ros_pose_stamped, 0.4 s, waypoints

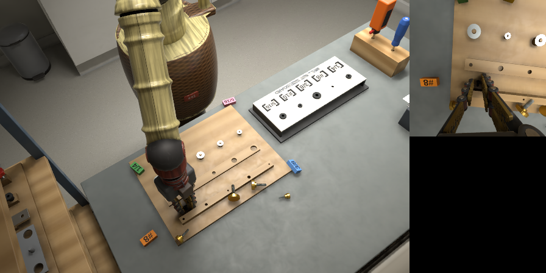R 624 -210 30, 0 0 -100, -27 96 0, 19. Base. Camera 1026 -256 891, -55 19 -81, 45 89 -9
pose: {position: {x: 0.6240, y: -0.2104, z: 0.0303}, orientation: {x: 0.136, y: -0.991, z: 0.000, w: 0.001}}
gripper: {position: 0.0194}
base: {forward: 0.0000, left: 0.0000, turn_left: 0.000}

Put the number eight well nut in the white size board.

pose: {position: {x: 0.6235, y: -0.2100, z: 0.0325}, orientation: {x: 0.136, y: -0.991, z: 0.000, w: 0.000}}
gripper: {position: 0.0280}
base: {forward: 0.0000, left: 0.0001, turn_left: 0.000}
